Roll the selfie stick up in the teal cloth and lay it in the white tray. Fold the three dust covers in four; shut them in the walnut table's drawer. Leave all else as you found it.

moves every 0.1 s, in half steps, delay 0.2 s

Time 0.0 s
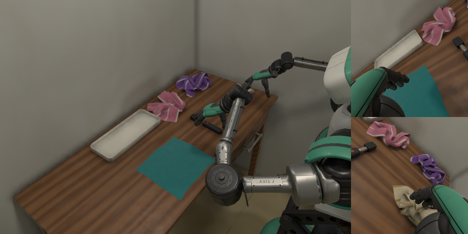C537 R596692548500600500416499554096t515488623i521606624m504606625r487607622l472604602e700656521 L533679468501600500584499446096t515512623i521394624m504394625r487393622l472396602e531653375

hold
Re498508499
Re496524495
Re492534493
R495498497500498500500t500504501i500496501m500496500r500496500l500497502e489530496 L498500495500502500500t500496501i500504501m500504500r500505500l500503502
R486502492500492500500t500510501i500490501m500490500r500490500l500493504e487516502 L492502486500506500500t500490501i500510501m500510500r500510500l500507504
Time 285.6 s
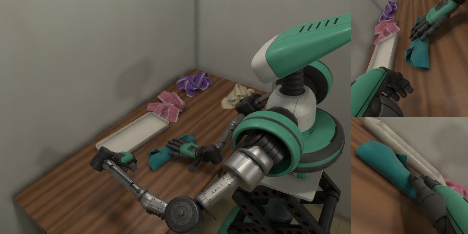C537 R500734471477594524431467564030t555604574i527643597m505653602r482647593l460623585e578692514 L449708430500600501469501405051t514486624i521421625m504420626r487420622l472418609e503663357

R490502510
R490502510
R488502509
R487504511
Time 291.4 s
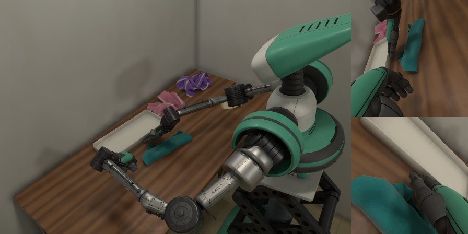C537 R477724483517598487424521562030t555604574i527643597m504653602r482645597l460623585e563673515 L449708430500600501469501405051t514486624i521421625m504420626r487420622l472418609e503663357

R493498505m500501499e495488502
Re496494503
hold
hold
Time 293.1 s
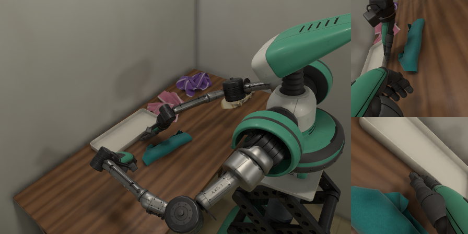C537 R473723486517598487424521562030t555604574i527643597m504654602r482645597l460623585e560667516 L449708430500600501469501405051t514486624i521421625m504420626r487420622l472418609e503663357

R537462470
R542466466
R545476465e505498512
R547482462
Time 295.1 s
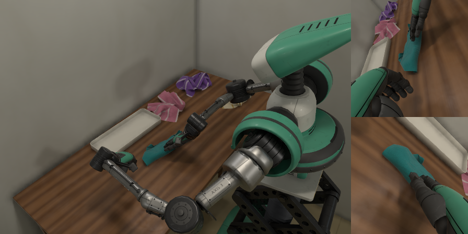C537 R503717463517598487424522562030t555604574i527643597m504654602r482645597l460623585e566672521 L449708430500600501469501405051t514486624i521421625m504420626r487420622l472418609e503663357

R505524498m500497503
R504520500m500496505
R502516501m500494508
R502514501m500492510r500499501
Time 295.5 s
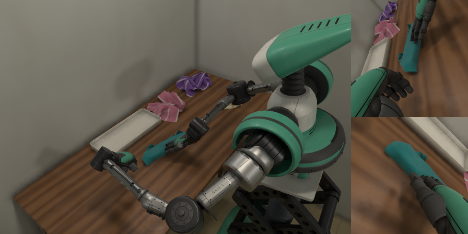C537 R503720462515598489424519562033t555604574i527643597m504659594r482646596l460623585e566674520 L449707429500600501469501405051t514486624i521421625m504420626r487420622l472418609e503663357

Rm501491512r500498502
Rm501490512
Rm501490513r501498503
Rm501489513
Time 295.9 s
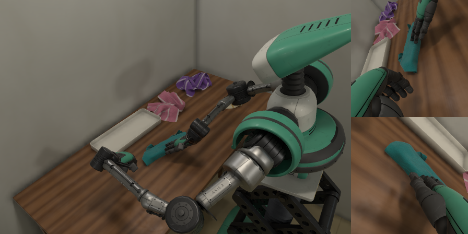C537 R503721462514599490424517562033t555604574i527643597m504659594r482646596l460623585e566674520 L449708429500600501469501405051t514486624i521421625m504420626r487420622l472418609e503663357

Rm501487514
Rm501487515r500498502
R499500502500500500500m501488513
Rm500486515
Rm500488512r500500499
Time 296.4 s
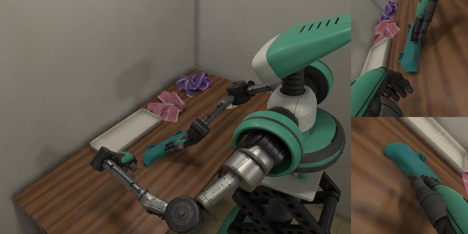C537 R503721462513599490424517562032t555604574i527643597m504658596r483645597l460623585e566674520 L449708430500600501469501405051t514486624i521421625m504420626r487420622l472418609e503663357

Rr500501499
Rm500490510
Rr500501499
hold
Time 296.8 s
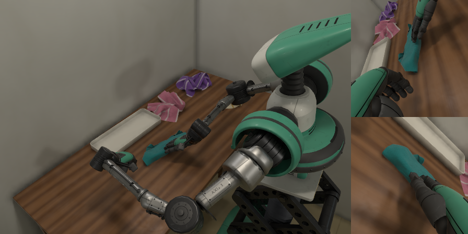C537 R503720462511599492423514563029t555604574i527643597m505652603r483645598l460623585e566674520 L449708430500600501469501405051t514486624i521421625m504420626r487420622l472418609e503663357

R501502498m500491509
R500492500497500496500
R492490507502500501500m500492508
R482492515505502507500m500495505
R472502521512502516500m500500501
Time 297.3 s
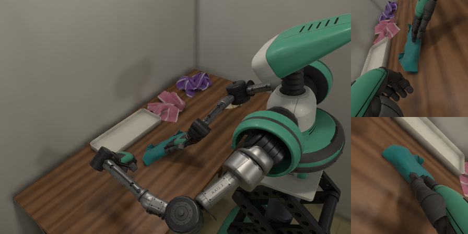C537 R502719463511599492423514563028t555604574i527643597m505649606r483645597l460623585e566673520 L449708430500600501469501405051t514486624i521421625m504420626r487420622l472418609e503663357

R464514528518502521500m500506494
R462522531519502524500m500506494
R462526531519502527500
R461530533520502525500m500504496e496498495
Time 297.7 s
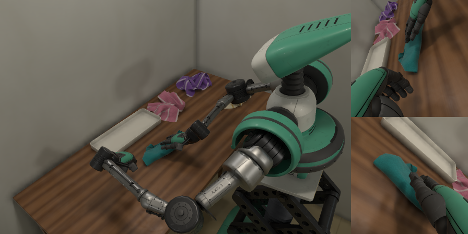C537 R496720467501600501423500564027t555604574i527643597m505647609r483645597l460623585e565672520 L449708430500600501469501405051t514486624i521421625m504420626r487420622l472418609e503663357

R460532530518502521500e493498492
R464530528514500520500
R471528523512500516500m500502497
R482522515508500511500
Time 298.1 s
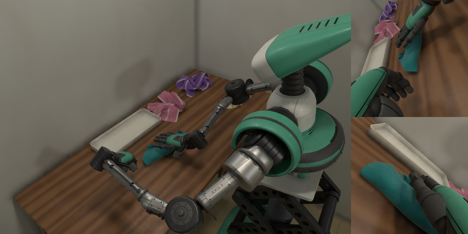C537 R487726475483597515427477564030t555604574i527643597m505653603r483645597l460623585e564672519 L449708430500600500469501405051t514486624i521421625m504420626r487420622l472418609e503663357

R491512508504500505500
R495504504m500501498
hold
Rm500501498
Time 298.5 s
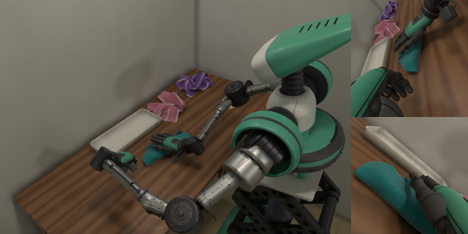C537 R482731479476595522429467562029t555604574i527643597m505653603r483645597l460623585e564674518 L449708430500600501469501405051t514486624i521421625m504420626r487420622l472418609e503663357

hold
hold
R500502500
R500504500
R502506501
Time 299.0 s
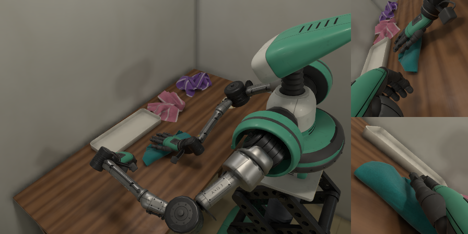C537 R482731479476595522429467562028t555604574i527643597m505650606r483645597l460623585e564674517 L449708430500600501469501405051t514486624i521421625m504420626r487420622l472418609e503663357

R502510501
R500512500
R501510498
R501510498
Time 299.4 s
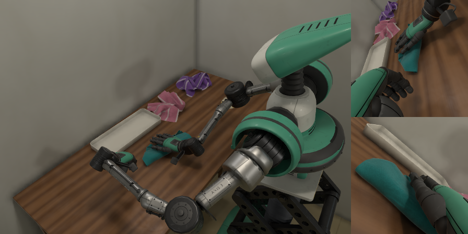C537 R482733479476595522429468562028t555604574i527643597m505650606r483645597l460623585e565674517 L449708430500600501469501405051t514486624i521421625m504420626r487420622l472418609e503663357

R501510498
R500512500
R502514501t499500501
R502498501t500499502
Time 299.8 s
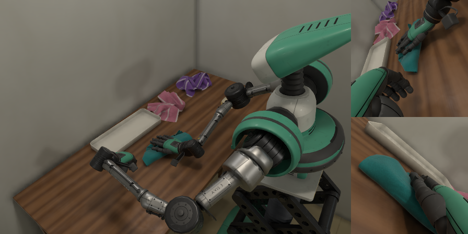C537 R482735479475594522429467562028t555604573i527643597m505650606r483645597l460623585e565675516 L449708430500600501469501405051t514486624i521421625m504420626r487420622l472418609e503663357

R502496501501500498500t500499503
Rt501498503
R500500500
hold
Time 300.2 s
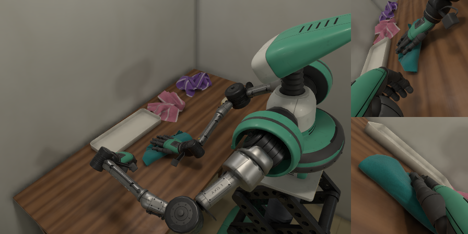C537 R482735479475594522429467562028t555604574i527643597m505650606r483645597l460623585e565676517 L449708430500600501469501405051t514486624i521421625m504420626r487420622l472418609e503663357

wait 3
Rt500500502
hold
R504504497
R508504493t501499501
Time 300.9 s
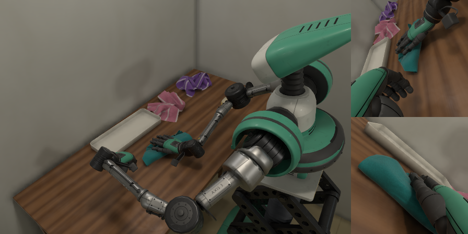C537 R482735479475594522429467562028t555604575i527643597m505650606r483645597l460623585e565676516 L449708430500600501469501405051t514486624i521421625m504420626r487420622l472418609e503663357

R513502489
R516500488
R515500490
R513502489
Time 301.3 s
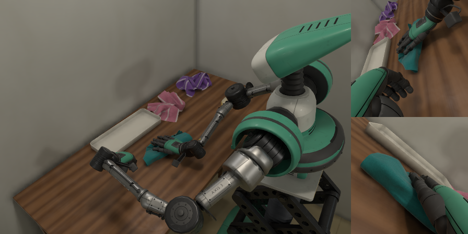C537 R483735478475594522429467562028t556604574i527643597m505650606r483645597l460623585e565676516 L449708430500600501469501405051t514486624i521421625m504420626r487420622l472418609e503663357

R514502487t501499501
R514500487
R514500487
R514502487
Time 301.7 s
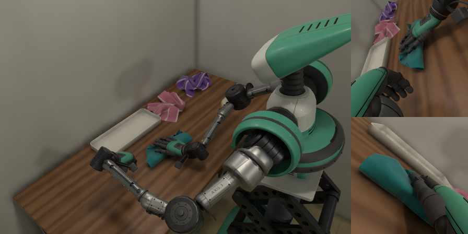C537 R486735475475594522429467562028t556604575i527643597m505650606r483645597l460623585e566677516 L449708430500600501469501405051t514486624i521421625m504420626r487420622l472418609e503663357

R516500488
R516500488
R514500487
R514500487
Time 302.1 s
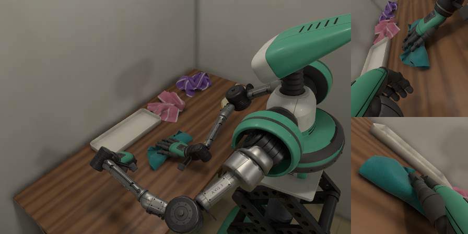C537 R489734473475594522429467562028t556604574i527643597m505650606r483645597l460623585e566678516 L449708430500600501469501405051t514486624i521421625m504420626r487420622l472418609e503663357

R513500489
R513502489t500500501m500503496
R514500487m500504495l500499501
R514500487t501499500
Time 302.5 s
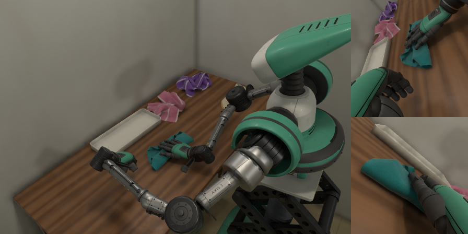C537 R492734470475594522429467562029t557603575i527643597m505651605r483645597l460623585e567679515 L449708430500600501469501405051t514486624i521421625m504420626r487420622l472418609e503663357

R514500487t499500500m500504494
R514500487m500503495
R513500489m500503494
R513500489m500503494
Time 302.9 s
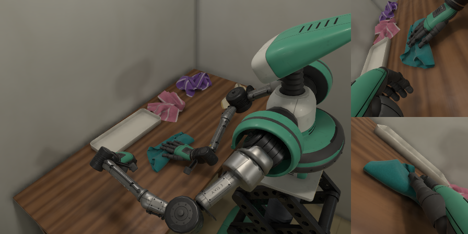C537 R495734468475594522429467562030t556603575i527643597m505653603r483645597l460623585e567680514 L449708430500600501469501405051t514486624i521421625m504420626r487420622l472418609e503663357

R514500487t500501500m500504493
R514500487m500504492
R513500489m500504491l499499501
R513500489t501500500m500502497
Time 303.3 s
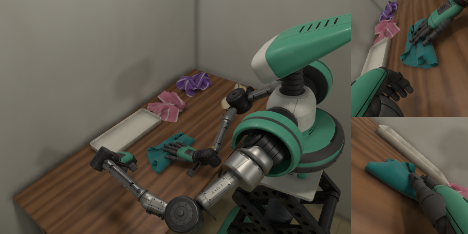C537 R498734465475594522429467562031t556603575i527643597m505655600r483645597l460623585e567681513 L449708430500600501469501405051t514486624i521421625m504420626r487420622l472418609e503663357

R513500489t500500499m500498503
R514500487t501500500m500496506
R514500487t499500500m500495506r500499501
R513500489m500497503
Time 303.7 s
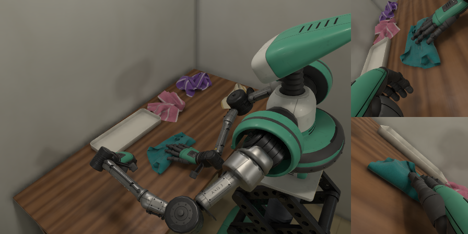C537 R500734463475594522429467562033t557603574i527644597m505658596r483645597l460623585e567682512 L449708430500600501469501405051t514486624i521421625m504420626r487420622l472418609e503663357

R512500491i499499500m500499501r500499502l501500500
Rt498501500
Rt498501500
Ri500500501
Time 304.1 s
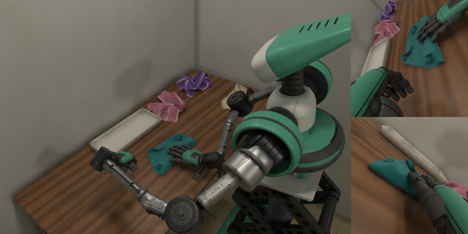C537 R503734460475594522429467562031t557603574i527644596m505653602r482646596l460622585e568683511 L449708430500600501469501405051t514486624i521421625m504420626r487420622l472418609e503663357

Rt501500500r500497503
Rt501500500
hold
hold
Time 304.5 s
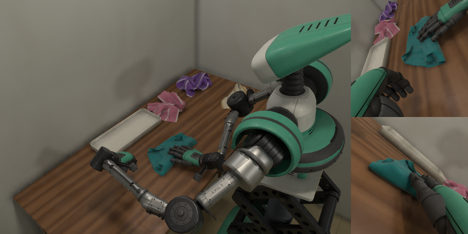C537 R503734460475594522429467562030t555604574i526644596m505653602r482646596l460623585e568683511 L449708430500600501469501405051t514486624i521421625m504420626r487420622l472418609e503663357

Rt501499500r500498503
Rt501500500
R500494500t499500500i501499500
R500486500r500497503
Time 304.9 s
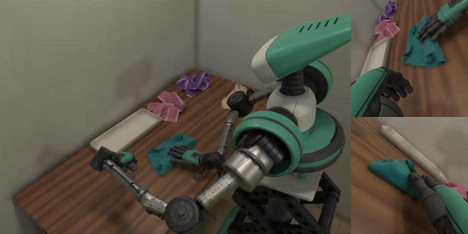C537 R503734460475594522429467562030t556604574i526644597m505653602r482646597l460623585e568683511 L449708430500600501469501405051t514486624i521421625m504420626r487420622l472418609e503663357

R500476504495500497500r500499501e504502509
R496466511492502493500i500501500r500501499
R494464519489504487500r500502498
R490466526483504481500
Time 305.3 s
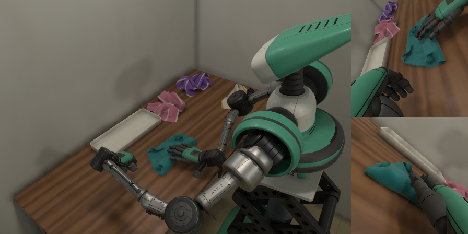C537 R503729461478596519428471563030t555604574i527643597m505653602r482644599l460622585e568683513 L449708430500600501469501405051t514486624i521421625m504420626r487420622l472418609e503663357

R488474530481504478500r500502498
R487484532479504477500
R489494528480502479500r500501498
R491506525483500481500
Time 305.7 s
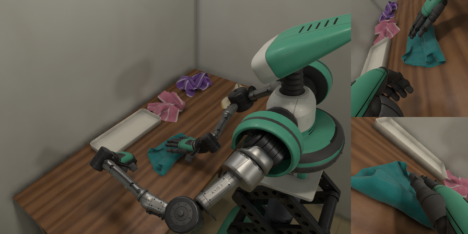C537 R501724466491599508427488568030t555604574i527644597m505653602r482646597l460622585e569681517 L449708430500600501469501405051t514486624i521421625m504420626r487420622l472418609e503663357

R494510519489500487500
R497508510494500494500r500501498
R500504504
hold
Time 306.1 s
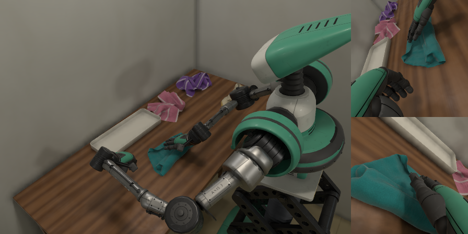C537 R500725470503600497427504568030t555604574i527644597m505653602r483644599l460622585e571681521 L449708430500600501469501405051t514486624i521421625m504420626r487420622l472418609e503663357

R500500500500502500500
Rr500503497
hold
Rr500503496
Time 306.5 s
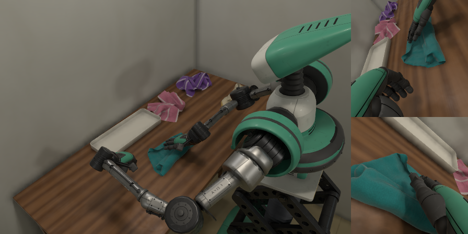C537 R500725471503600496428505569030t555604574i527644597m505653602r483643600l460622585e572682521 L449708430500600501469501405051t514486624i521421625m504420626r487420622l472418609e503663357

R500504500r500502497
R500508500r500500499e499496502
R502510501r500499501
R502510501
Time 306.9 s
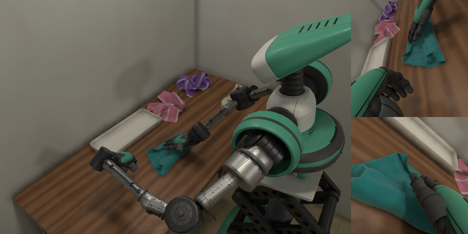C537 R500726470503600496427505569030t555604574i527644597m505653602r483646596l460622585e572681521 L449708430500600501469501405051t514486624i521421625m504420626r487420622l472418609e503663357

R501512498
R500510500
R500510500
R500510500
